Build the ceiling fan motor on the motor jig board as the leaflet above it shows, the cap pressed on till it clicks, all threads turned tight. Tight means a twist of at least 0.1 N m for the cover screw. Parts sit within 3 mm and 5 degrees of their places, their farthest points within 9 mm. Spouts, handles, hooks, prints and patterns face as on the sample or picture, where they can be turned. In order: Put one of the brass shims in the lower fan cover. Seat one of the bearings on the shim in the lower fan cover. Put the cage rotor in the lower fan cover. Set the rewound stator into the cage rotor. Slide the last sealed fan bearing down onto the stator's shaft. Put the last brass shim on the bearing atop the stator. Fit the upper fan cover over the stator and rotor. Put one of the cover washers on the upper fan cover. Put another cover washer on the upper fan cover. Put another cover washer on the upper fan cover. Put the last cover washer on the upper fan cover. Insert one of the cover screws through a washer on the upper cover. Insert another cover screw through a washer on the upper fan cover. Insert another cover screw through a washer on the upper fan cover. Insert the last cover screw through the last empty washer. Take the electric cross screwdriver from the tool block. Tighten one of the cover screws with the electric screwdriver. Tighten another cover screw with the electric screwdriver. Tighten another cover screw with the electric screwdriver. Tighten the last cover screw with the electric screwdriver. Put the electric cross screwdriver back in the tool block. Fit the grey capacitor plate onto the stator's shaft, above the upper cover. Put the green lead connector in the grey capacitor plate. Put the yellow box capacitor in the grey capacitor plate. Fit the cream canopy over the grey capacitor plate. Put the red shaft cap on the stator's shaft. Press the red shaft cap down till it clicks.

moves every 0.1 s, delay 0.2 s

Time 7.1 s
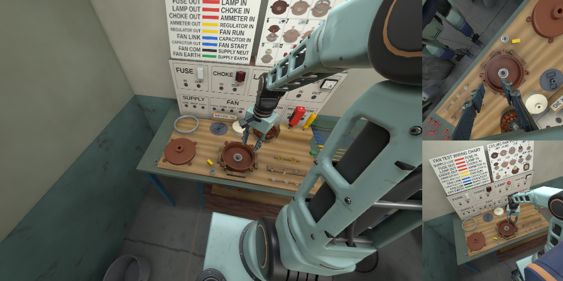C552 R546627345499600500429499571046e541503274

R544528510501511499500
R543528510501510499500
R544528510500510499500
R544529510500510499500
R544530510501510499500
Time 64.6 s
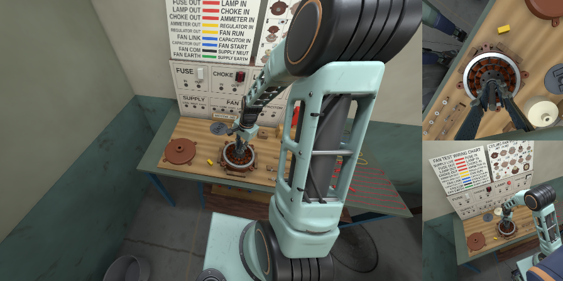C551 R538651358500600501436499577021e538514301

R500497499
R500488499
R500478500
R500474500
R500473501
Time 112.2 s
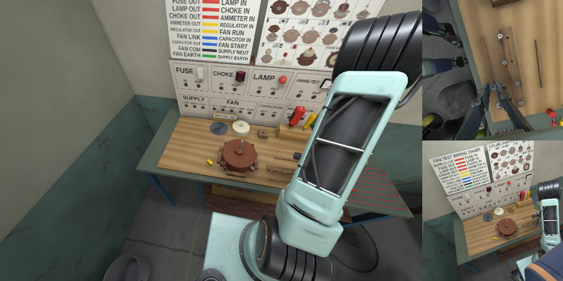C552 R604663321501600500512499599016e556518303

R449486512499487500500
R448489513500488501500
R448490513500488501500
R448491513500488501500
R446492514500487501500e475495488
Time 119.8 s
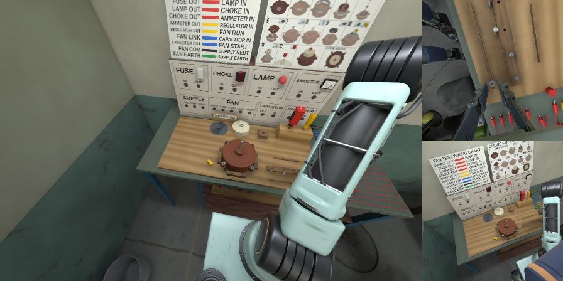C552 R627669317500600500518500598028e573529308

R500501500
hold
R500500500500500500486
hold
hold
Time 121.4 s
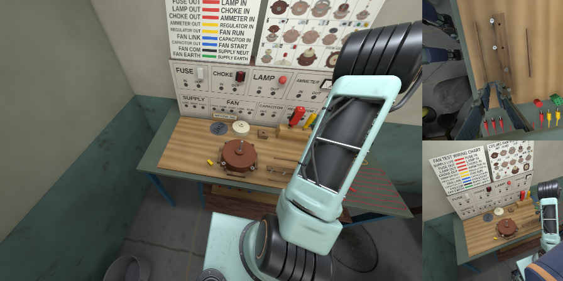C552 R618662325500600500506500600016e564524308

R462489532500488501500
R463490532500488501500
R463491532500487500500
R462491533500487500500
R462492533500487500500
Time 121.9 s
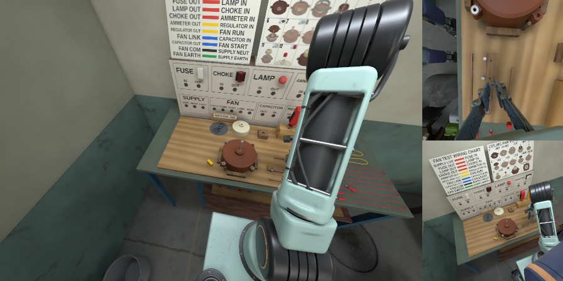C552 R597656342500600500482500598016e549520307

R463493533500487501500
R462494533500487501500
R463495532500488500500
R465498530501489500500
R469501526501490500500
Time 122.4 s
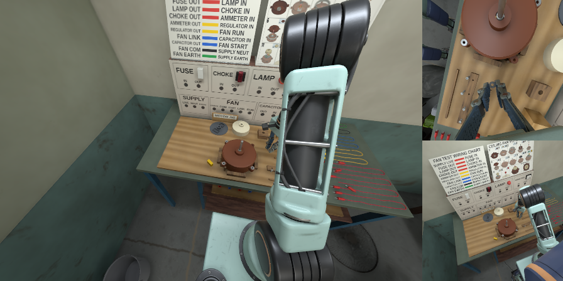C552 R574651362500600499456501590016e536521310

R479504519501492501500
R488505511500495501500
R496504504
R498502502
hold
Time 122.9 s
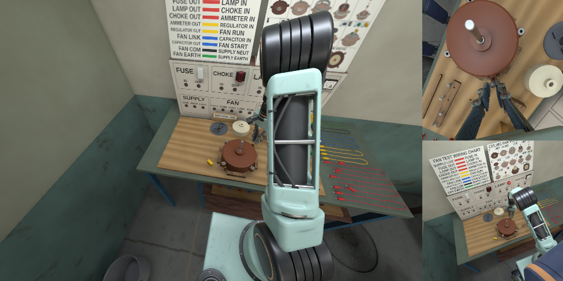C552 R562652372500600500444500583016e533524313

hold
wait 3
R500500500500499500500
hold
hold
R498504498
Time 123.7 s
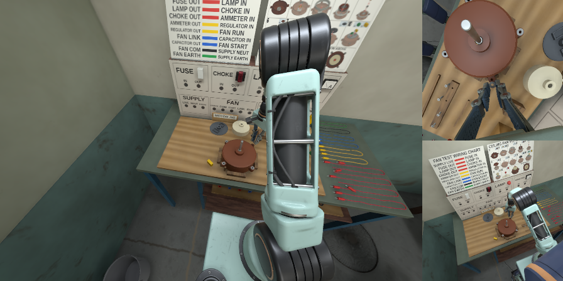C552 R562653373500600500443500582016e533525313

R496507497
R496511498e494504504
R499512499e496506505
R500510500
R500507500
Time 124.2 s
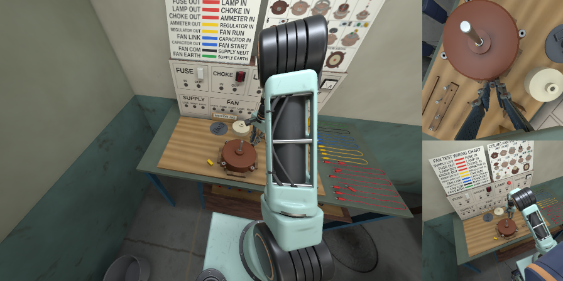C552 R561655372500600500443500582016e532526314

hold
R500501500
hold
hold
R500500500500500500510
R500500500500500500507
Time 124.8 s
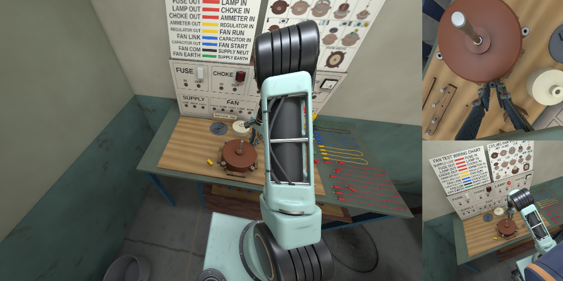C552 R561658372500600500443500582016e532527316

hold
hold
hold
hold
R500493500
R500486499
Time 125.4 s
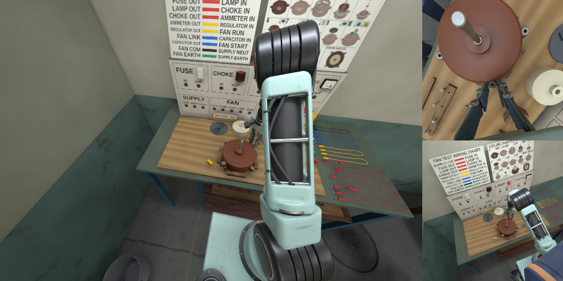C552 R561658372500600500443500582024e532527316

R502481496
R506480490
R513484477
R519490465
R523497458
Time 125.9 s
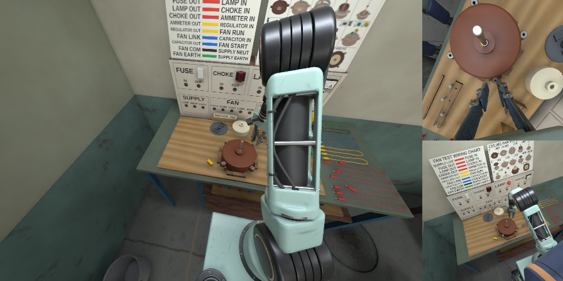C552 R563650369500600500443500582024e532523311

R524503457
R523508458
R522512460
R519517464
R515520472
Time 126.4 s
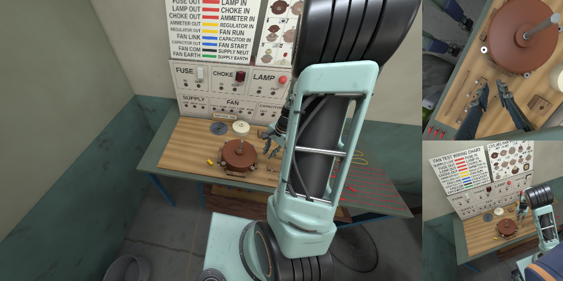C552 R575651346500600500443500582024e539515301

R509519483
R504514493
R501508498
hold
R500501500
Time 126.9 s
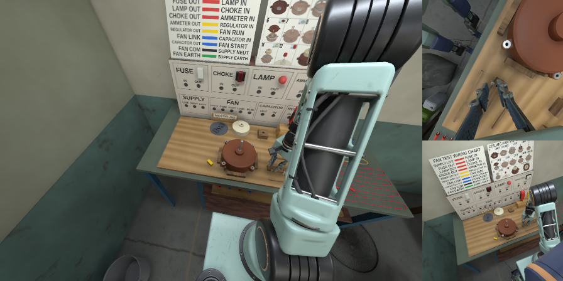C552 R580660336500600500443500582024e546516302

hold
hold
hold
hold
R501505501
R502510501
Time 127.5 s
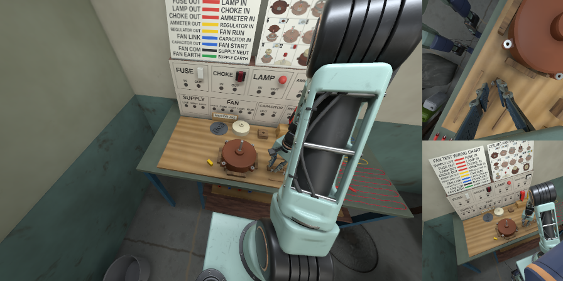C552 R580660336500600500443500582024e546516303

R502513501501500500500
R501513500
R500511500
R500509501
R500505500
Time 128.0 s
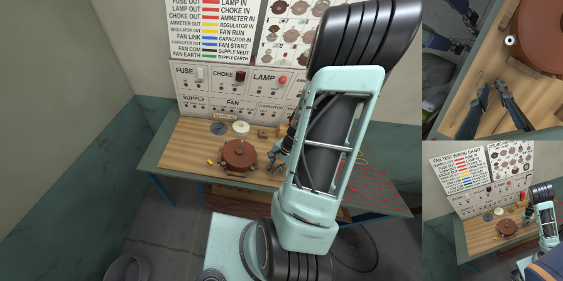C552 R581666336500600500443500582024e549519306

hold
hold
R500500500500500500477
hold
hold
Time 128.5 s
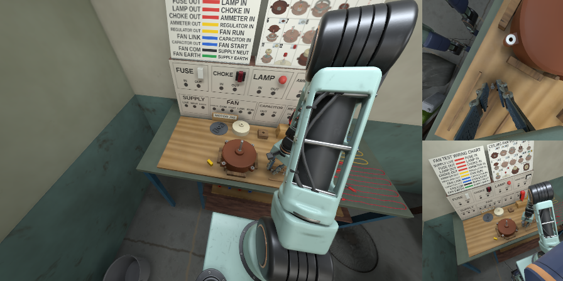C552 R581668336500600501443500582023e550520307

hold
hold
hold
hold
hold
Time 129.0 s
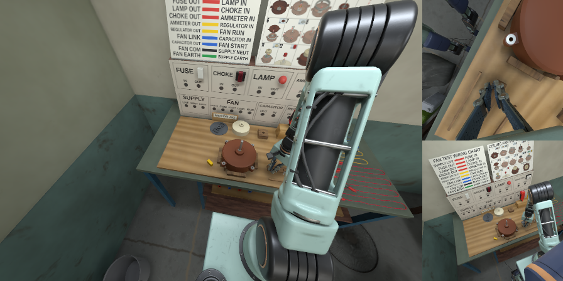C552 R581668336500600500443500582010e550520307

R500493500
R499485500
R495476500
R489470501
R478468502
R466471503
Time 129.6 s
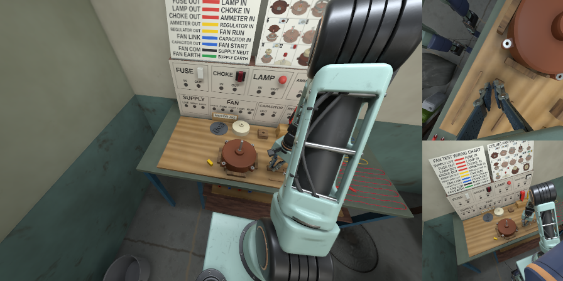C552 R580660336500600501443499582010e547517303

R458477504
R455482505
R452487505
R452491505
R450493505e480497490
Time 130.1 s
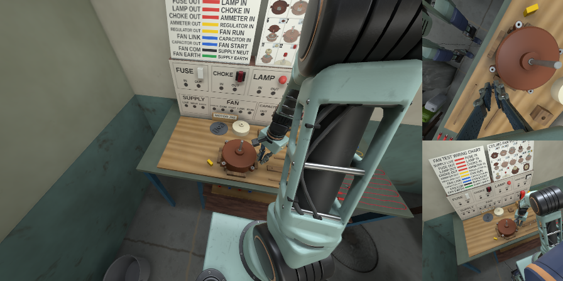C552 R559646338501600501443500582010e535508289

R451496505e480499493
R451499505
R451502505
R455506505
R461510504500500500500
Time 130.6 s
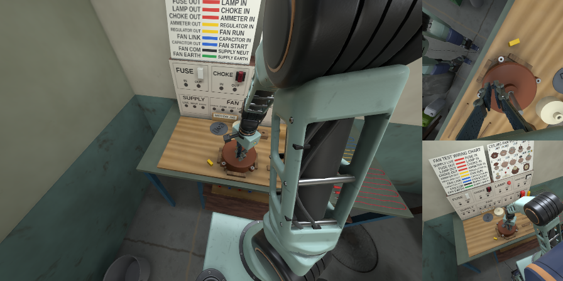C552 R532644341501600500443500582010e524507284

R477512503
R491512501
R498508500
R500504500
hold
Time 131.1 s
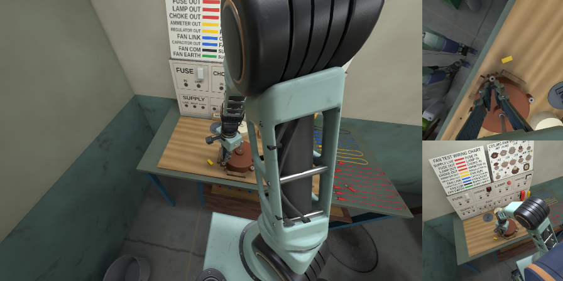C552 R518650342501600500443500582010e516511287

hold
hold
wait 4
R496504498502500502500
R494508496503500503500
R496508496
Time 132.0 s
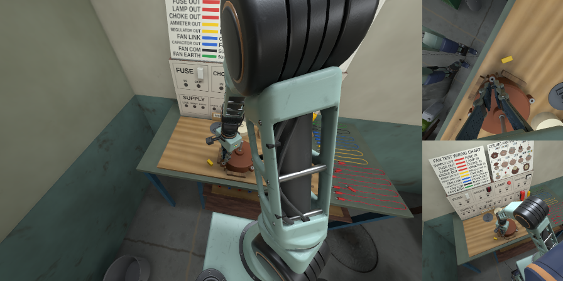C552 R518651343500600501443499582010e516511288

R498507499
R499506500
R500506500
R500506500
R499506500
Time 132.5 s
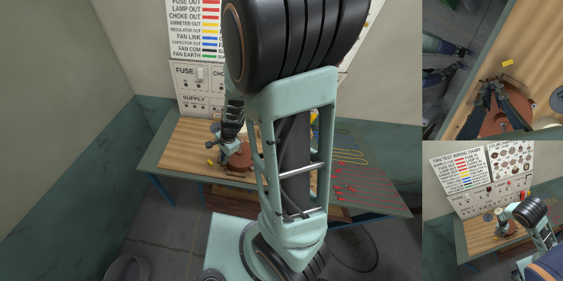C552 R516655341498600503444496582010e516512289

hold
R500501500
hold
hold
R500503500
R500505500
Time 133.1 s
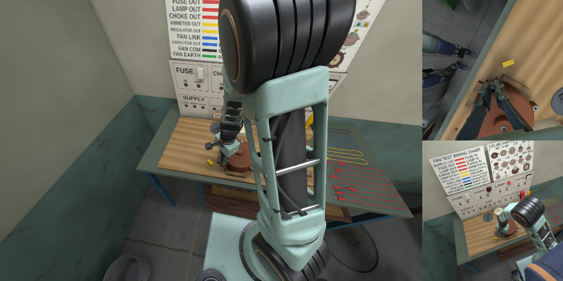C552 R516657341498600503443496582010e516513291

R500503500
hold
hold
R500501500500500500510
R500501500500500500507
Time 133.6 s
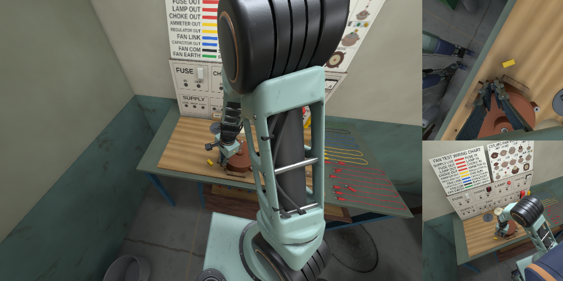C552 R516658341498600503443496582010e515513292

hold
hold
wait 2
R500492500
R501485500
R509481499
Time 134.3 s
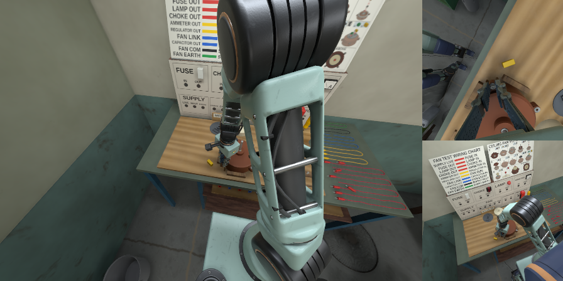C552 R516658341498600503443497582017e516513291

R520481498500500500506
R534485496
R544490496
R550495495499500499500
R551499495
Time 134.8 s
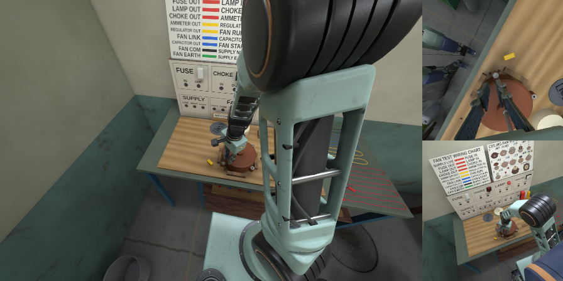C552 R527648340498600503443496582023e524508285

R551501495499500499500
R551502495
R551503495
R551504495499500499500
R550506495
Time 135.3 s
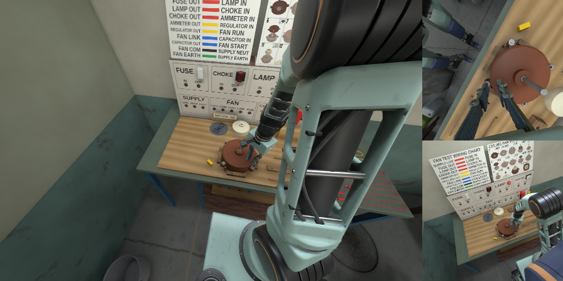C552 R555648337498600502443497582023e535508288

R550508495
R550510495
R549512494499500499500e520512519
R544514495
R538516497
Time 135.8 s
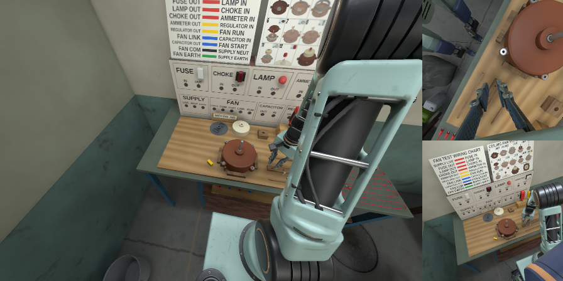C552 R580652335498600501443498582023e545511295

R525515498
R512513499
R504507500
R501503500500500499500
R500501500
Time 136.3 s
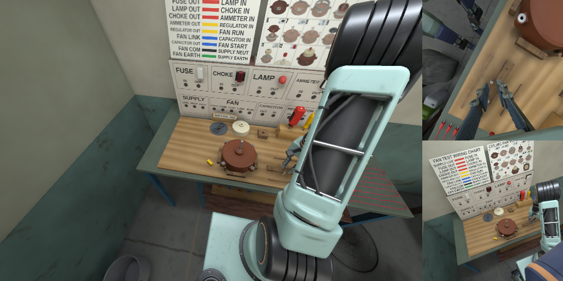C552 R597659333499600500443499582023e555518303

hold
R500500500
hold
hold
R501505500
R502510500
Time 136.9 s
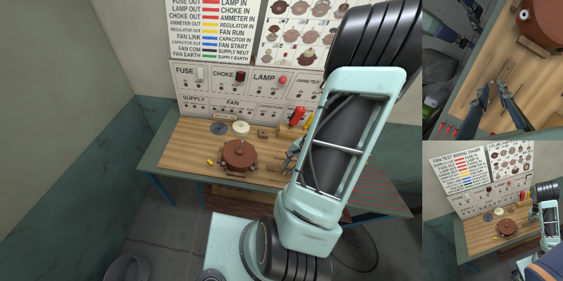C552 R597660333500600500443500582023e555519304

R502513501
R501513501
R500512500
R500509500
R501505500
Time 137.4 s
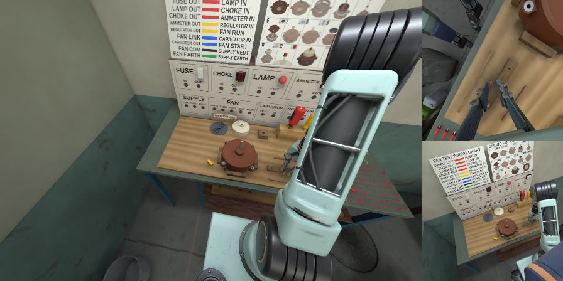C552 R598666333500600500443500582023e558521307

hold
hold
R499499500500500499477
hold
R500500500
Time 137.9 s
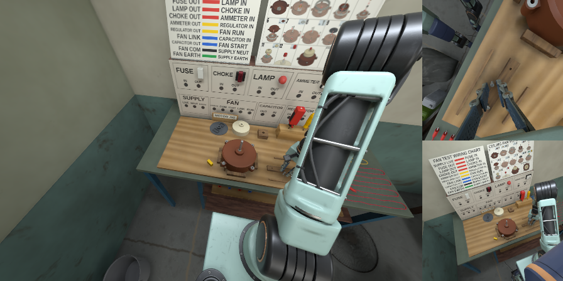C552 R598668333500600500443500582023e559523308

hold
hold
hold
hold
hold
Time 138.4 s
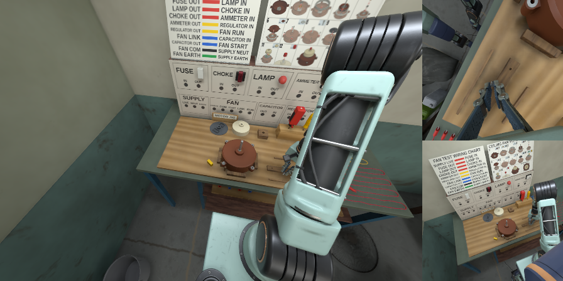C552 R598668333501600500443500582009e559523308

hold
R500493500
R498485501
R491478510
R483476520
R475477529
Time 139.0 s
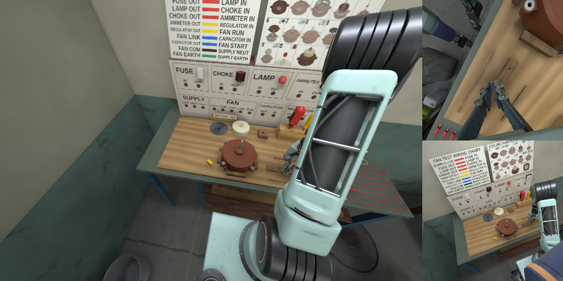C552 R598665333501600500443500582009e557521306

R469480535
R467483538
R467485539
R466487540
R465490540
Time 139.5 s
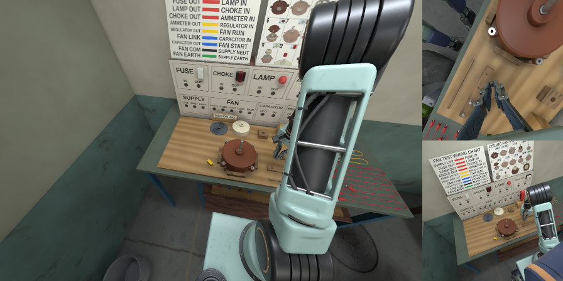C552 R584653349501600500443500582009e543518305

R467494538
R471498533
R480502523
R489505513
R495505506
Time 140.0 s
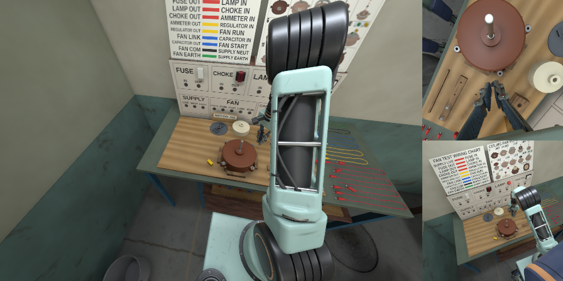C552 R566648370501600500443501582009e533522310

R498503502
hold
R500500500
hold
hold
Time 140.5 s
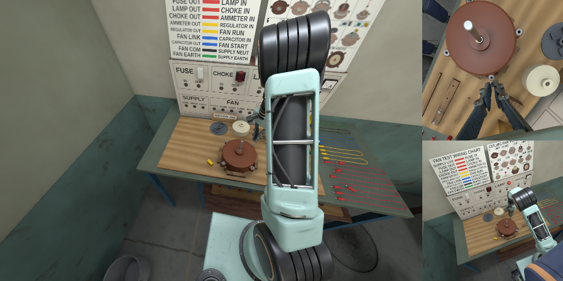C552 R563650373500600500443500582009e532524312

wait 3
R497504498
R494508496
R495509497
R498507499
R500506500
R500506500
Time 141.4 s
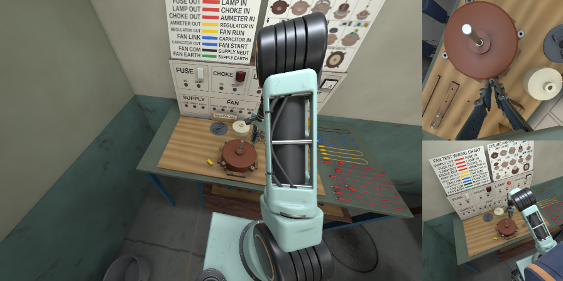C552 R561653372500600500443500582009e531525313

R500506500
R500506500
hold
hold
hold
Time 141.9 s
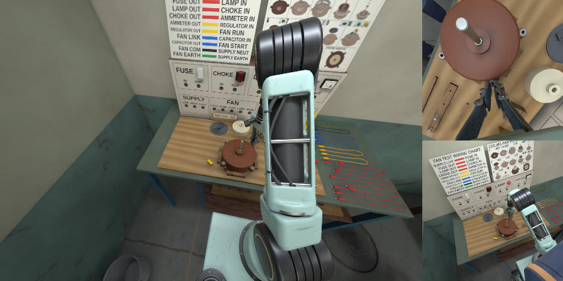C552 R561656372500600500443500582009e531526314

hold
R500503500
R500505500
hold
hold
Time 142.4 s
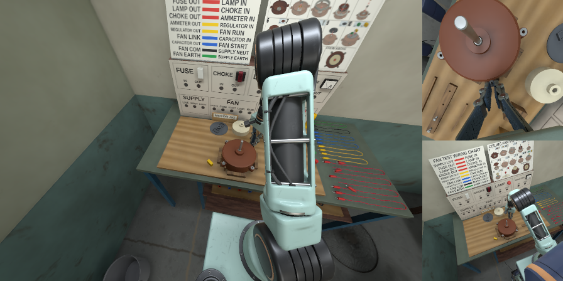C552 R561657372500600499443501582010e532526315

hold
R499501501500501500510
R499501501500501500508
hold
hold
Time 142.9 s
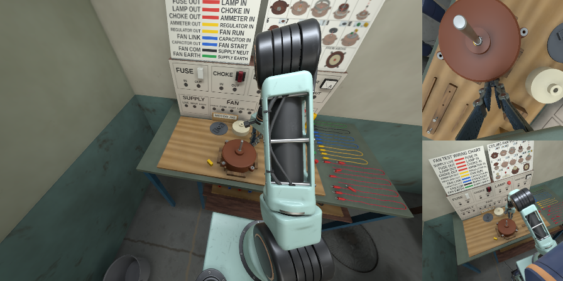C552 R561657373500600500444500583015e532527315

hold
hold
R500493500
R502485499500499500500
R509480493500494500500
R519481486500489500506
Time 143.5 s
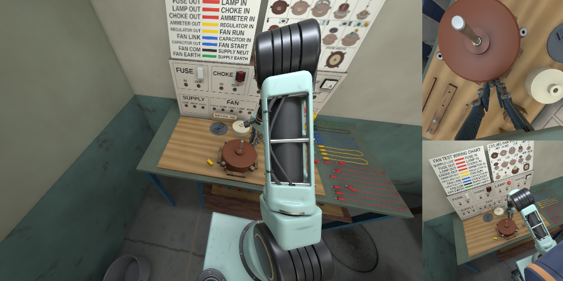C552 R561657372500600500444500583017e531526314

R531487478500485500500e516488487
R540494473499482500500
R544501470499481500500
R544504470500481500500
R543506469500480500500
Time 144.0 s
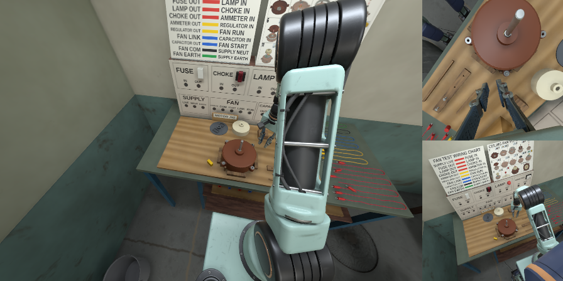C552 R573649364500600500427500568023e538520308

R542507470499480500500
R543510470499480500500
R543512471500480500500
R539514473500482500500
R533515476500483500500
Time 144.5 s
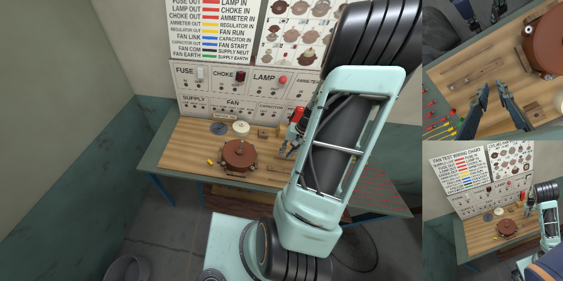C552 R597652347500600500407500537023e555518303

R523514484500488500500
R513511491500493500500
R505506497500496499500
R502503499
hold
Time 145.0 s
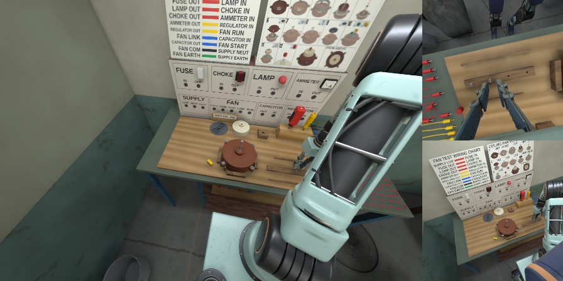C552 R612660336499600500401499512023e569521301

hold
hold
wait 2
R501505501
R502510501
R502513501499499500500
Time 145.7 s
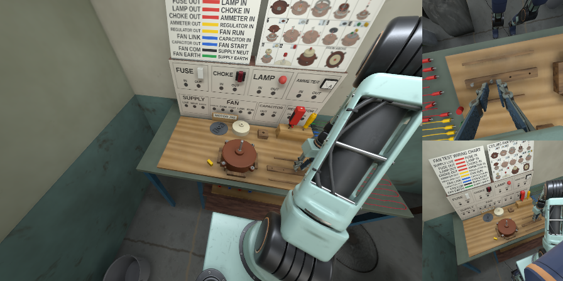C552 R613660336500600500401500510023e569522302

R501513501
R500512501500500500500
R500509500
R500505499
hold
